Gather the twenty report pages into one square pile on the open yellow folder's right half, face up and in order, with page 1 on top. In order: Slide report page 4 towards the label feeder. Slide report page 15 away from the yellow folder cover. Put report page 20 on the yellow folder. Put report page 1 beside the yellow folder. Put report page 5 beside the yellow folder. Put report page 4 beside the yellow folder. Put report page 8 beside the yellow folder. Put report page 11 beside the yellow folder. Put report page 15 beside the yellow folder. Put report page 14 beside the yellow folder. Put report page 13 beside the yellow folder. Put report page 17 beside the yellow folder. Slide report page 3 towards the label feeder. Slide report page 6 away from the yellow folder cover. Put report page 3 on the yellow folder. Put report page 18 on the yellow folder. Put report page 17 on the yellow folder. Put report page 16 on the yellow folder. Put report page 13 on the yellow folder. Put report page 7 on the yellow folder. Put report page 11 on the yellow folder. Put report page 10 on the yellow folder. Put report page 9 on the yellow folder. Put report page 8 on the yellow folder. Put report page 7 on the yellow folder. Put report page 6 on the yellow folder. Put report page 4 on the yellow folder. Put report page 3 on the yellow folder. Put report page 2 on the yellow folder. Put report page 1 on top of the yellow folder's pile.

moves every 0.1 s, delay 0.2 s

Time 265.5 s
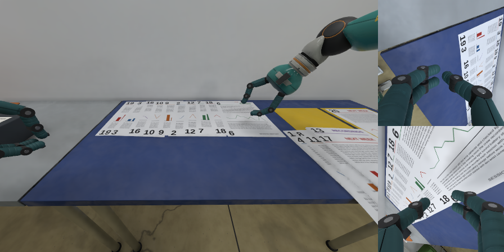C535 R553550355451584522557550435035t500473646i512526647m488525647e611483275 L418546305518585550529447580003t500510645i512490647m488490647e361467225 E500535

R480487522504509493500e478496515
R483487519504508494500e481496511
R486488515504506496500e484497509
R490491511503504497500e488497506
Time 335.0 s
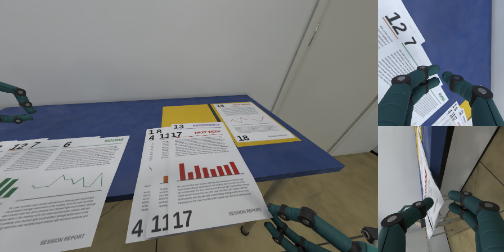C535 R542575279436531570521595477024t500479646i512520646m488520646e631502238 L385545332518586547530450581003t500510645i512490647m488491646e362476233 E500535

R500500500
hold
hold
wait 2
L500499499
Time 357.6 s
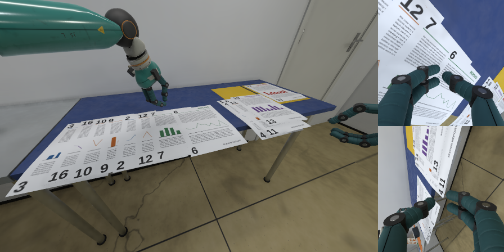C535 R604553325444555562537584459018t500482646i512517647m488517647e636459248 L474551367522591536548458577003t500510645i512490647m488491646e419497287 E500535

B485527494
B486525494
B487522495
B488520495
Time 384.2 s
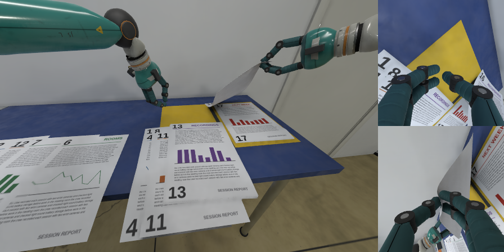C535 R564521364440538570525592471000t500493647i512505648m488506648e624461264 L475551366522591536548458577003t500511645i512490647m488490646e416496286 E500535

R523537476494500495500
R522538477494500495500
R520540480493500494500
R518541483493500494500
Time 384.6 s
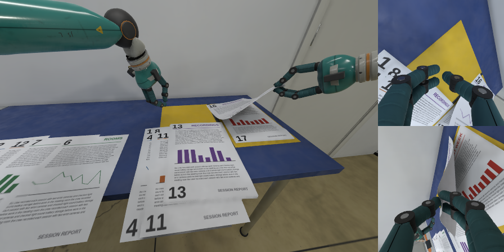C535 R575537353443549566532587463000t500493647i512505648m488506648e628462259 L475551366522591536548458577003t500511645i512490647m488490646e417496286 E500535

R516539486493500494500
R514539487493500494500
R512534490493500494500
R509529491494500495500e496510506
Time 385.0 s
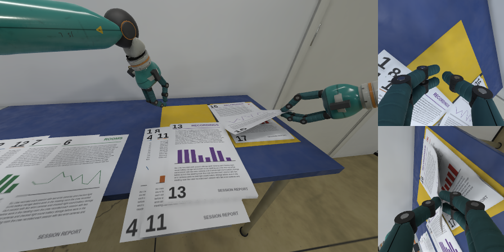C535 R583555346448560561539580454000t500493647i512505648m488506648e627465259 L475551366522591536548458577003t500511645i512490647m488490646e416496286 E500535

R505516496497500497500
hold
hold
hold
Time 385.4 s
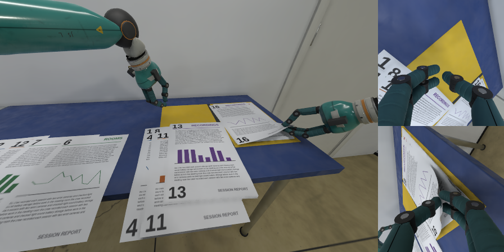C535 R586565343451567556544574449000t500493647i512505648m488506648e626469262 L475551366522591536548458577003t500511645i512490647m488490646e416496286 E500535

hold
hold
hold
R499500500
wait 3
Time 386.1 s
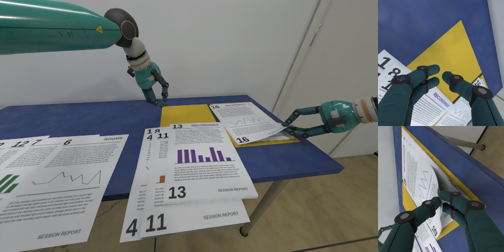C535 R586565343452567556544574449000t500493647i512505648m488506648e626469262 L475551366522591536548458577003t500511645i512490647m488490646e416496286 E500535

R493479506504500503500
R486459512508500507500
R483452515508500507500
R482455516507500507500
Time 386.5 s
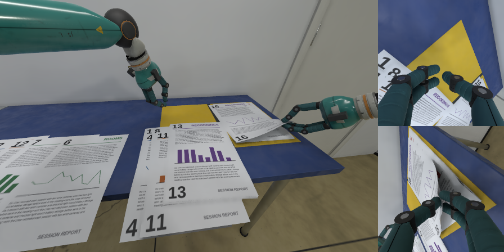C535 R584558345450563559541578452000t500493647i512505648m488506648e626468261 L475551366522591536548458577003t500511645i512490647m488490646e416496286 E500535

R480454520508500507500
R479458521507500506500
R478459523507500506500
R476462525507500506500
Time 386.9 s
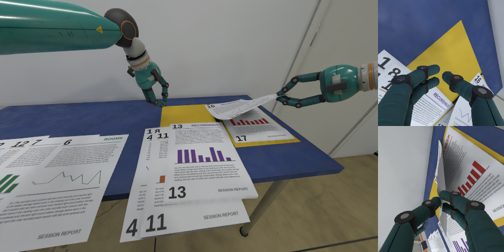C535 R575538352444550566533586462000t500493647i512505648m488506648e628463258 L475551366522591536548458577003t500511645i512490647m488490646e416496286 E500535

R475463528507500505500
R474466529506500505500
R473466530506500506500
R472467530506500505500
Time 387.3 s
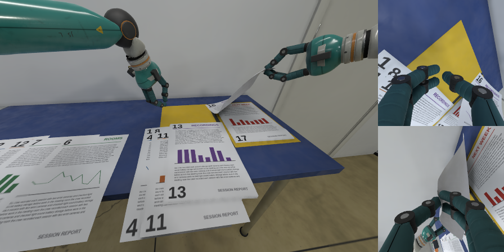C535 R565521364440539570525592471000t500493647i512505648m488506648e625461262 L475551366522591536548458577003t500511645i512490647m488490646e416496286 E500535

R472468531506500505500
R473469531506500505500
R474468530506500505500
R476467528506501505500
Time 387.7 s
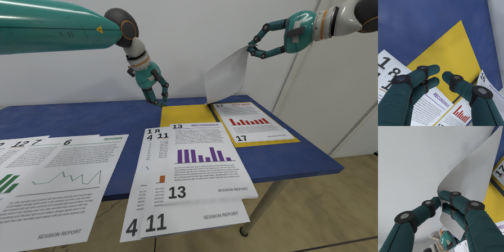C535 R552506378437527573518596479000t500493647i512505648m488506648e618460271 L475551366522591536548458577003t500511645i512490647m488490646e417496286 E500535

R481466523504501504500
R487468517503501502500
R494476511
R501488507500502500500
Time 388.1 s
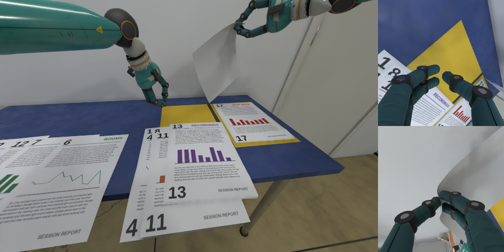C535 R542491389436518575511598486000t500493647i512505648m488506648e608459279 L475551366522591536548458577003t500511645i512490647m488490646e417496286 E500535

R504496505500503500500
R505501503500503500500
R507511500500503500500
R509519496500502500500e510519495
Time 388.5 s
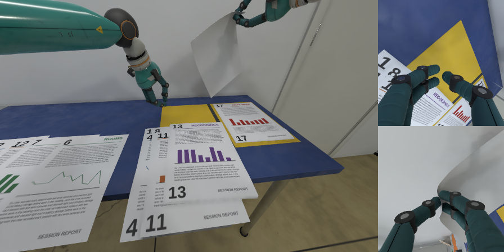C535 R543487392438517577511598487000t500493647i512505648m488506648e606455280 L475551366522591536548458577003t500511645i512490647m488490646e417496286 E500535

R514528488498501499500e515519490
R519532480496500497500e520514485
R524534474495500496500e522506481
R526534470494500496500e523502479
